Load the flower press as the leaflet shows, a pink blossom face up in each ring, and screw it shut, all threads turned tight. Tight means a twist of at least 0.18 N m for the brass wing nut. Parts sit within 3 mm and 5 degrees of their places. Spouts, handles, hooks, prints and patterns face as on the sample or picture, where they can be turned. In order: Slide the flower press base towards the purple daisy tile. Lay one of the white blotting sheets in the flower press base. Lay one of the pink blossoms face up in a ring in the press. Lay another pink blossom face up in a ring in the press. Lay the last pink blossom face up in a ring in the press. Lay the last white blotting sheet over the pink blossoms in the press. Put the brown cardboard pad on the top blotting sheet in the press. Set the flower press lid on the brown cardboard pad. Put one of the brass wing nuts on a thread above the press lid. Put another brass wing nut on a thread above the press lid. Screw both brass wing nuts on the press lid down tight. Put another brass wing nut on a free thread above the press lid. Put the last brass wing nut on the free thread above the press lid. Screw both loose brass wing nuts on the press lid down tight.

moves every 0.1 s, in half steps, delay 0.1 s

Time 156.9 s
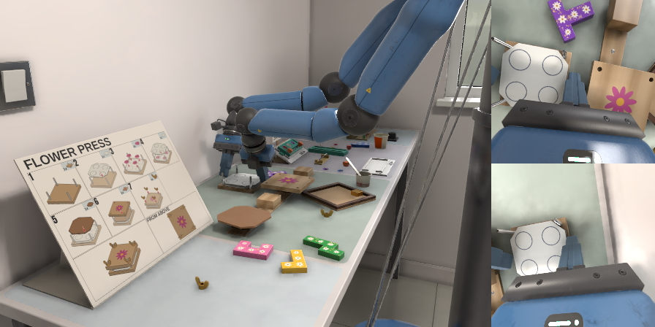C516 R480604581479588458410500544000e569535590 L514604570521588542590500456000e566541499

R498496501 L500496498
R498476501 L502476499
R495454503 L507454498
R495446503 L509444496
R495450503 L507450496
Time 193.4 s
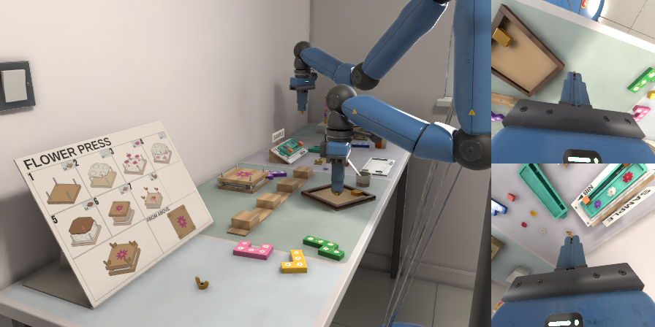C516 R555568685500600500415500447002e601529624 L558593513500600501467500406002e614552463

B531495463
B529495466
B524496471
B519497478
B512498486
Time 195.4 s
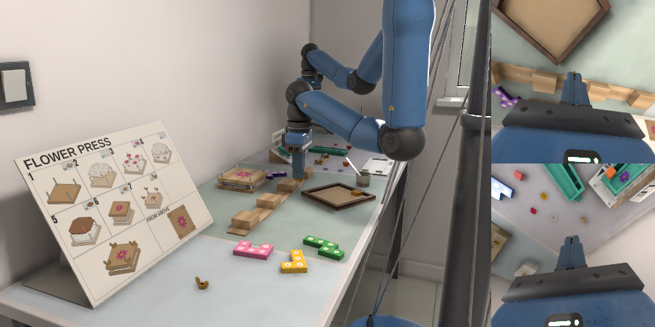C516 R563570701498600503414500450002e602535630 L536592541500600500460500408002e585552483

R456516404505448503500 L455492522500462502500
R458516405506448501500 L455492522501462502500
R460514405504448499500 L455494524502462500500
R458514405504448499500 L455494524500462500500
R458512405502446499500 L455492524500462500500
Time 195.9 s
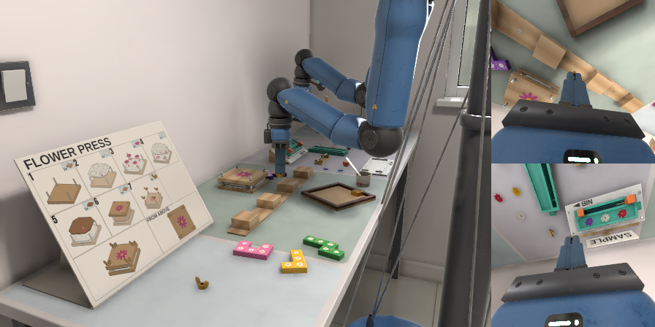C516 R551575675493599508449503414002e604545612 L524591547500600500496500400002e576552492

R459512403502446499500 L455492522502462500500
R459510403502448499500 L455492522502462500500
R461510401502448499500 L457492522500462500500
R461508401503448497500 L457492522500462500500
R461508401501448496500 L455492524500462500500
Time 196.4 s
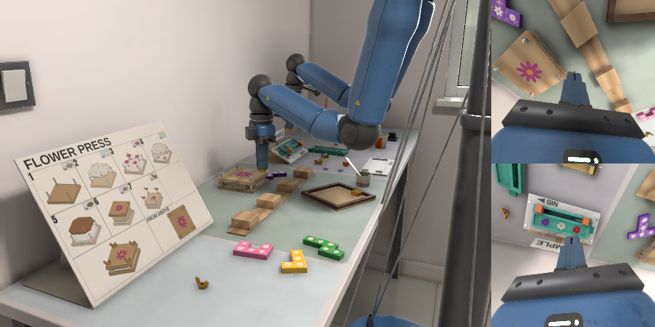C516 R538578645490599507503507400002e606548600 L510589554500600500536500407002e566550501

R460508403501448496500 L455492524500462500500
R460508403501448494500 L455494522498462500500
R463506402501448494500 L455494522498462500500
R463506402501448494500 L455494524500462502500
R461508401500448494500 L455496524500462502500
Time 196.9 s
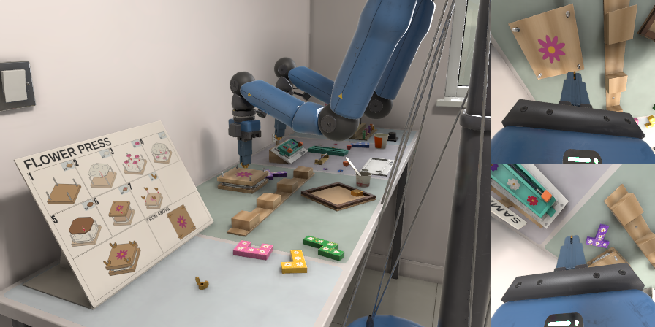C516 R528580621492600505547508412002e603549592 L499587560501600499565499424002e555546510

R461510401500446494500 L455498522500464500500
R463514402498448493500 L455500522502464500500
R464522404498450493500 L455508524501464502500
R467530411497452495500 L460514521500466502500
R475538436497466497500 L471520515500474502500
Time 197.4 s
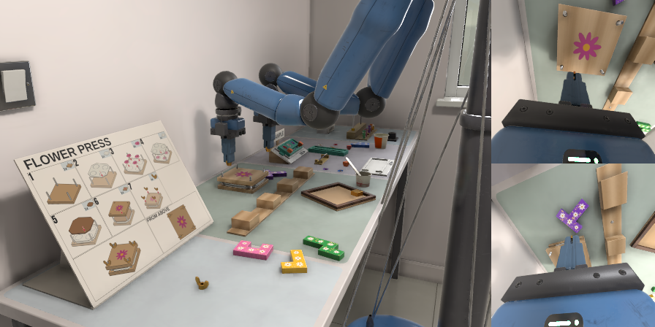C516 R517584591498600502587503450002e595546586 L485588567501600500589499455002e545540517

R487542464497482497500 L483524508501486502500
R495526486498492500500 L495516505
L500504502502498500500
R502500500
hold
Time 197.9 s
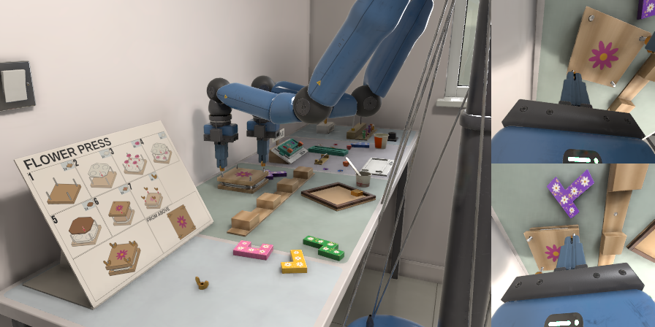C516 R513592581500600500594500467002e592545583 L480592570500600500594500467002e542538519

hold
hold
hold
R498500501
hold
R500498500
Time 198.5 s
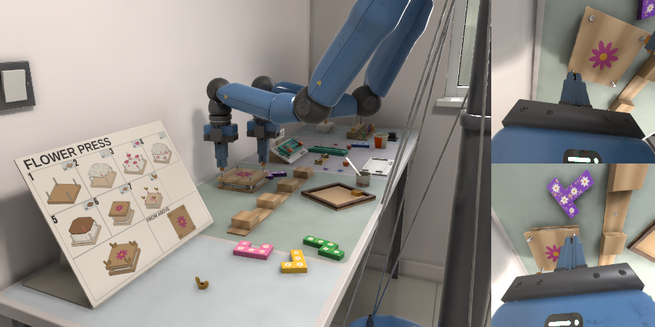C516 R513592581500600500594500467002e592545583 L480592570500600501594500467002e542538519

hold
hold
R502504499 L502504499498500500500
R505510497 L502510499
R502512499 L502512500
R500510500 L500512500
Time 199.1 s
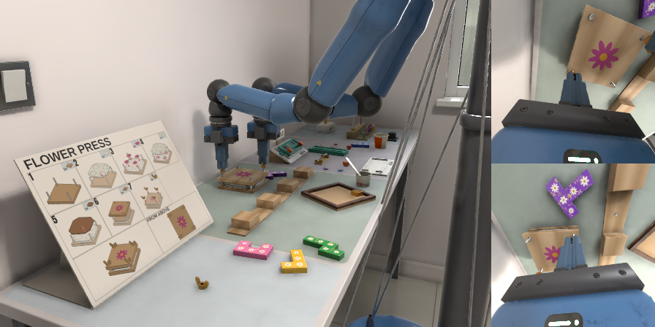C516 R513594581500600500594500467002e593545583 L481594570500600500594500467002e542538519

R500506500 L500508500
hold
hold
hold
hold
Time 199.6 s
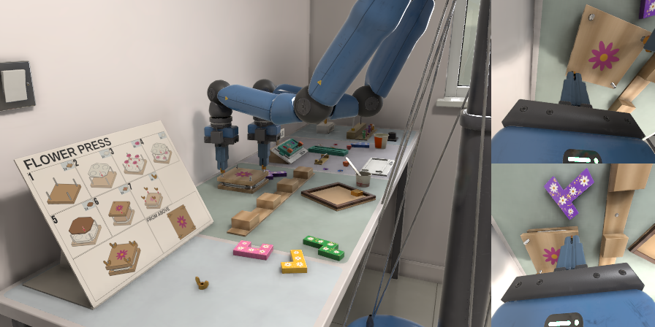C516 R513595581500600500594501467002e593545583 L481594570500600500594500467002e542538519

L500502500
L500498500
L501496502
L501498502
L501504502
L502508500
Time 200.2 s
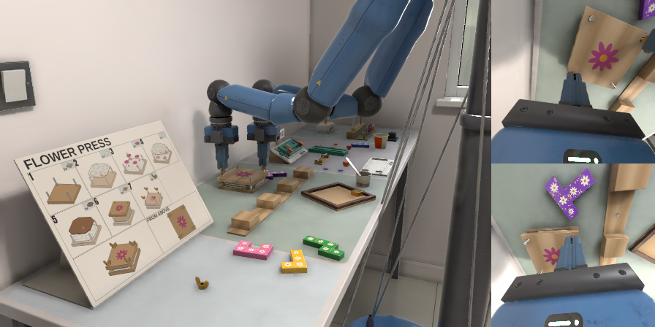C516 R513595581500600500594500467002e593545583 L481594570500600500594500467002e542538519

L502508500
hold
hold
L500502500
L500498500
L499496496
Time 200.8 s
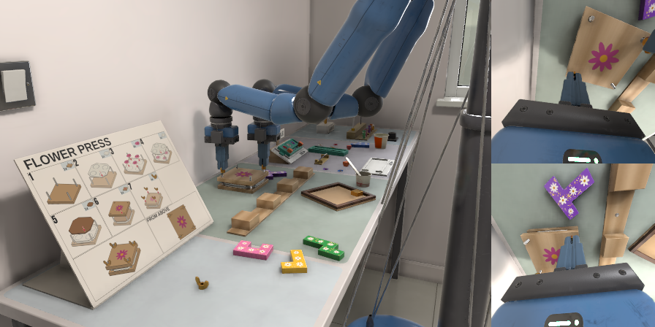C516 R513595581500600500594500467002e593545583 L481594570500600500594500467002e542538519

L500498494
L499504496
L500510498
hold
hold
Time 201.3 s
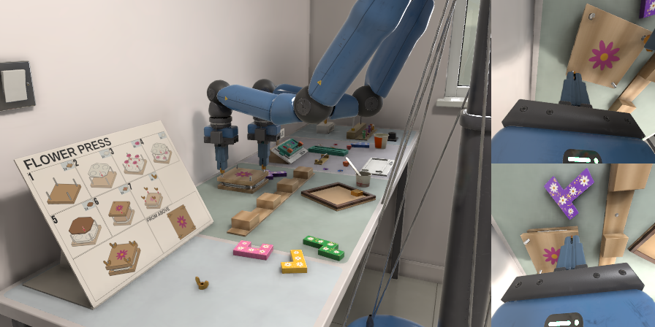C516 R513595581500600500594501467002e593545583 L480594569500600500594500467002e542538519

L500502498
L500498498
L500496502
L499498504
L500504502
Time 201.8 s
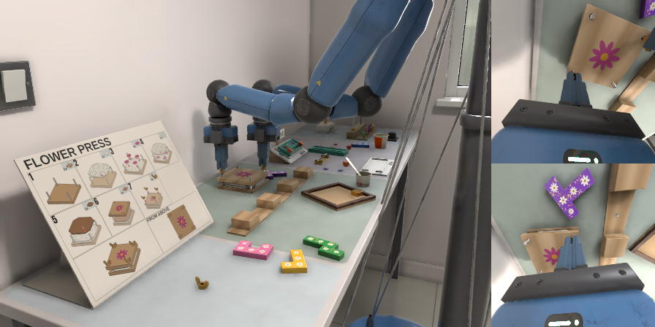C516 R513595581500600500594500467002e593545583 L480594569500600500594500467002e542538519

L500508502
L500506500
L500502500
hold
hold
R500506500500500500505 L500506500500500500505
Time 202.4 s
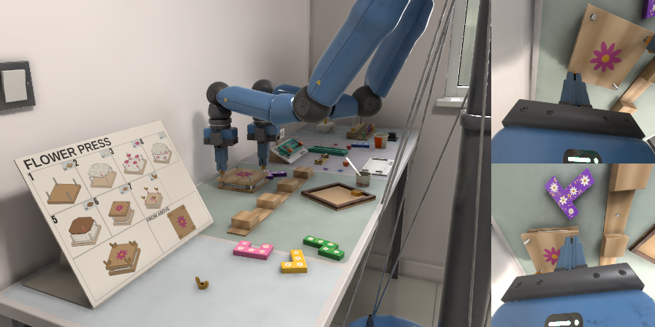C516 R513595581500600500594500467002e593545583 L480595570500600500594500467002e542537519

R500512500500500500510 L500512500500500500510
R500508500500500500507 L500508500500500500507
hold
hold
hold
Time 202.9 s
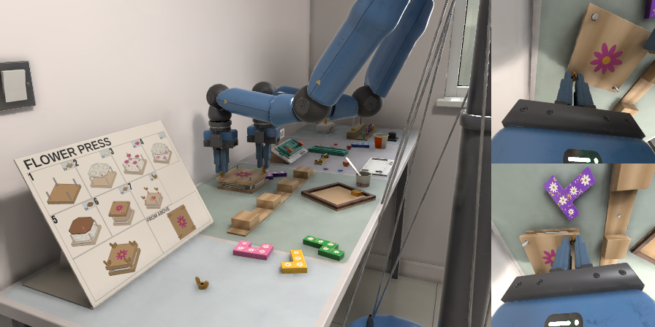C516 R513597581500600500594500467010e593545583 L480597570500600500594500467009e542537519

hold
hold
hold
R500502498494500515500 L502502500506500485500
R500502498489506528500 L502502499511508472500
R502502500489542518500 L500498500511542482500
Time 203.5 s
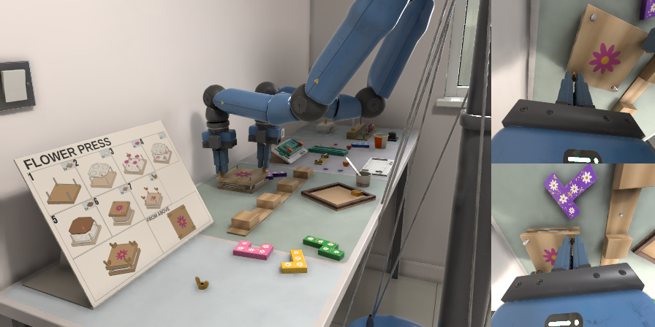C516 R513597581492600497594506466009e595546583 L480597570508600502594493466008e540536520

R500500500487578503500 L500498500513578497500
R500500500486594497500 L502500500514594503500
R500500500486596497500 L500500498513596505500
R500498500486598497500 L500500500513598505500
R500498500487598495500 L502500500514598503500
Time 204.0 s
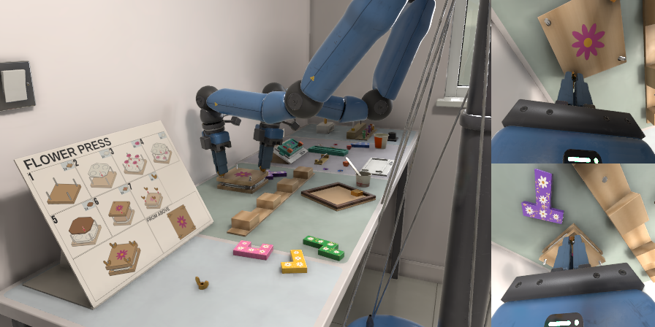C516 R513597581486599495552503414009e601548584 L480597570513599505552497414009e537534520

R500498500487598495500 L502500500514598503500
R500500500484598496500 L500500500513598505500
R500500500484598496500 L500498500513598505500
R500500500487598495500 L500498500514598503500
R500500500487596495500 L500500500516598504500
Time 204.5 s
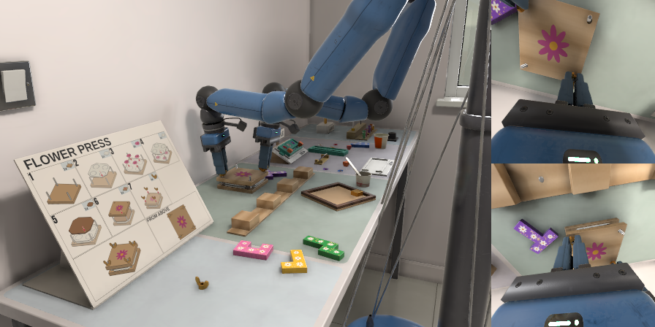C516 R513597581486599495453489413009e601548584 L480597570514599505453510412009e537534520

R500500500486596497500 L500500500515598506500
R500500500486598497500 L500500500513598505500
R502500500485598494500 L502500500513598505500
R502500500485598494500 L502498500513596505500
R500500500487598495500 L500498500513596505500
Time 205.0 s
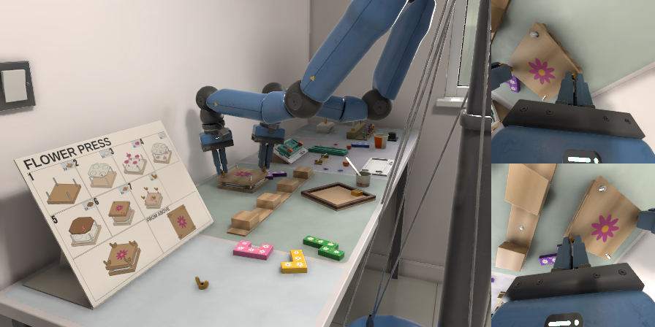C516 R513597581486599495403485478009e601548584 L480597570514599505403514479009e537534520

R500500500486598497500 L500500500514598503500
R500498498486590497500 L500500500514592503500
R500498498492556498500 L502498499508556502500
R500498500 L500498498502518500500
R500500500500502500500
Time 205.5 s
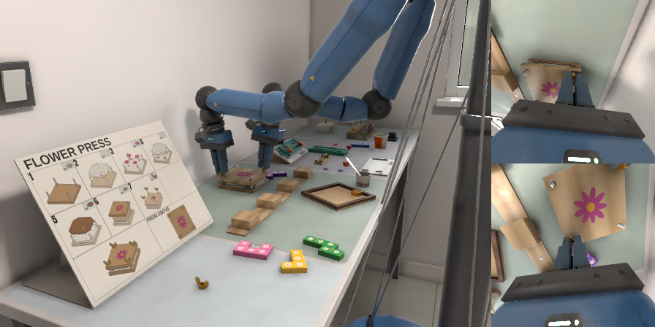C516 R513597581486599495418491556009e601548584 L480597570514599505418509556009e537534520

hold
R500496500500498500511 L501498502500498500511
R501486502502484500500 L501486502498484500500
R501476504506464501500 L503476505496464499500
R501482504509434504500 L503482503490432498500
R501494502513406505500 L502494500487406495500
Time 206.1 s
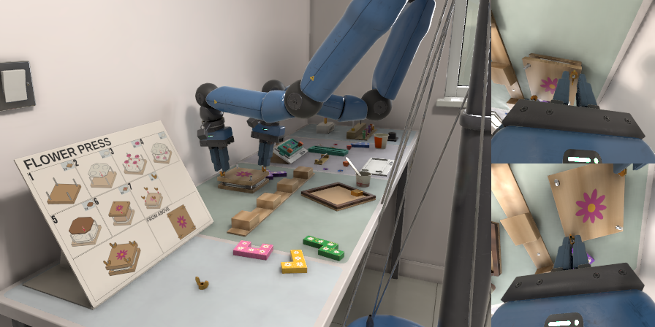C516 R513594581486599496411490545013e600548584 L480594570514599505411510545019e537534520

R502500500516394504500 L500500500485396494500
R500500500516394504500 L500500500485394494500
R498500500515394506500 L500500500484394496500
R500500500515392506500 L500500500484392496500
R502498499516392504500 L500498500485392494500
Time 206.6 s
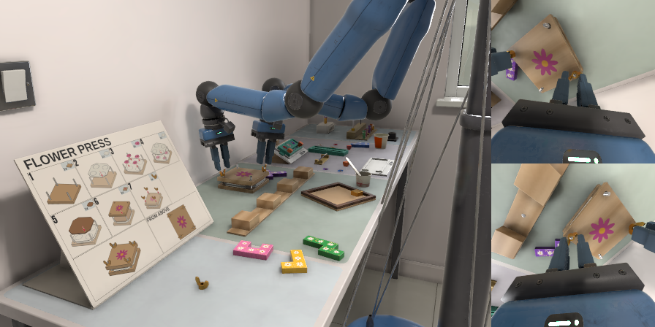C516 R513594582486599495414485451020e600548584 L481594570514599505414514451020e537534520

R500498500516394504500 L500498500485394494500
R500500500515394506500 L500500500485392494500
R500500500515392506500 L500500500485392494500
R500500500516392504500 L500500498485394494500
R500500500516394504500 L500500500484394496500
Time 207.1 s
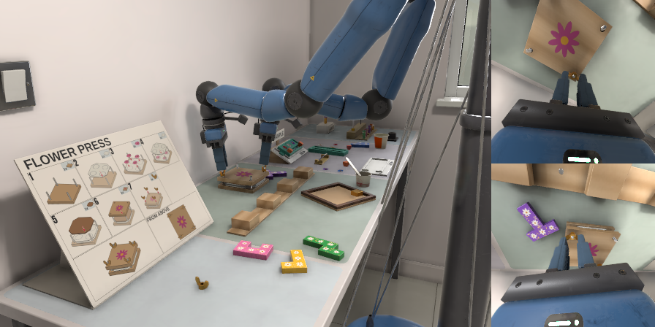C516 R513594581486599495499495400020e600548584 L480594570514599505499505400020e537534520

R502500500515392506500 L500500500484392496500
R502502500515398506500 L502500500486398497500
R500512500511422505500 L502512500491422496500
R500522498506458501495 L500524500495458497495
R500518500498520500500 L500518498502520500500
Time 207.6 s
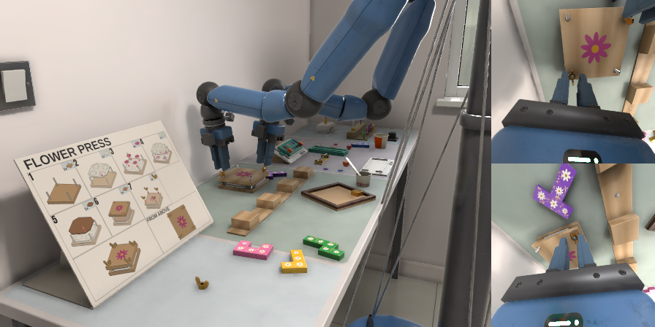C516 R513595582486599495579508440020e600548584 L481595571514599505579492440020e537534520

R500506500490576498500 L500504500511576505500
R500500500485600494500 L500498500515600506500
R500498500485604494500 L500498500515602506495
R500498500484604496495 L500500500513602505500
R500498498484602496500 L500500500513604505497
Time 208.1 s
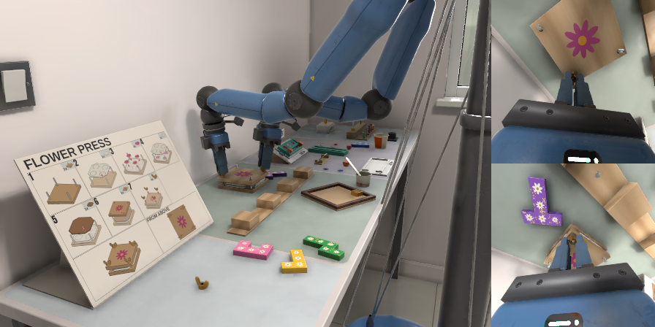C516 R513597582486599495539501408015e601548584 L481597570514599505539499408010e537534520

R502500500485602494500 L502500500516604504500
R500500500485604494500 L502500500516604504504
R500500500485604494500 L500500500513604505500
R500498500484604496500 L500500500513604505500
R500498500486604497500 L500498500516604504500
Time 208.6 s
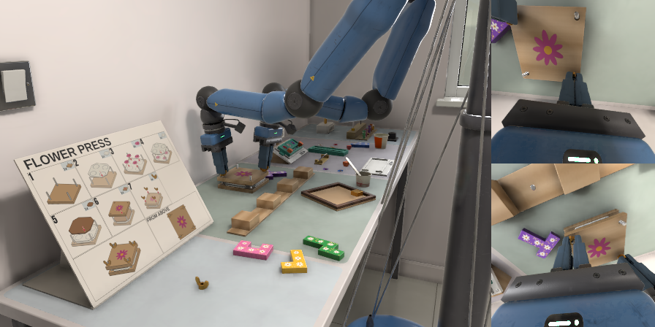C516 R513597581486599495437487424010e601548584 L480597570514599505436512424009e537534520

R500500500487602495500 L500498500516602504500
R500500500485602494500 L500498500515602506500
R500498500484604496500 L502498500515604506500
R500498500484604496500 L502500500515604506500
R500498500486596497500 L502500500513596505500
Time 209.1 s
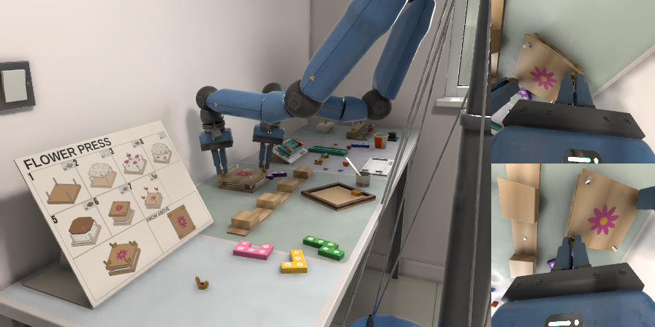C516 R513597582486599495401487503010e601548584 L480597570514599505401514503009e537534520

R500498500492560498500 L502498499508560502500
hold
hold
L500500500
hold
R500498500500498500511 L500496500500498500511
